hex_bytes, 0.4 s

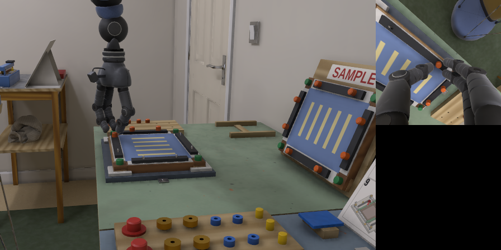R -198 262 1085, 0 100 0, -76 0 64, 20, tips 0 -22 177, 15 20 178, -15 20 178. Base. Camera 339, 1 23 97, 100 -3 0

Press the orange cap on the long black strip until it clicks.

7F092A7E1800800800DEB800800800800800800800800800800800800
